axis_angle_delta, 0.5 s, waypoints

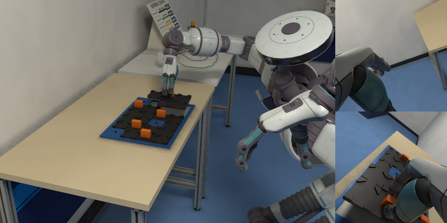R 556 -429 94, 0 1 -100, 23 97 1, 13, tips 22 42 153, 30 75 155, 5 75 154. L 329 503 306, 0 0 -100, -100 0 0, 119, tips 21 14 152, 30 -130 154, 6 -130 154. Base. Camera 574 1221 761, 0 -91 -42, -100 0 2

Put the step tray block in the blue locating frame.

right position: -0.6 -1.9 -3.2; rotation: -0.13 0.13 -0.98 3.5; gripper: 0.0; thumb: 0.2 1.6 -0.5; index: 0.0 -1.1 -0.3; middle: 0.0 -0.5 -0.2
left position: 0.1 0.0 0.0; rotation: 0.75 0.66 0.08 0.1
base: 0.0 0.0 0.0
